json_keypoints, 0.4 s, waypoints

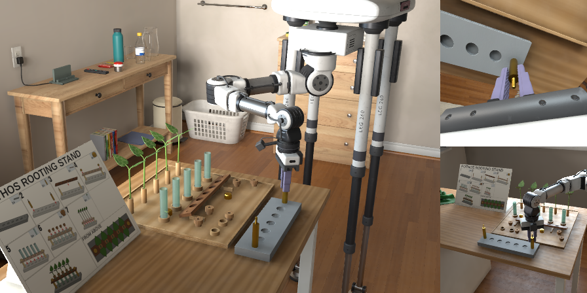R 639 83 85, 0 0 -100, -77 -64 0, 16. Base. Camera 2021 690 775, -80 -49 -35, -53 85 2
{"arm": {"points": [639.3, 83.9, 204.6, 653.2, 95.1, 84.6, 625.5, 71.9, 84.7]}, "base": [0.0, 0.0, 0.000]}

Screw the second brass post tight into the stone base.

{"arm": {"points": [638.3, 85.7, 204.7, 648.2, 82.7, 84.7, 628.9, 88.8, 84.7]}, "base": [0.1, 0.1, 0.000]}
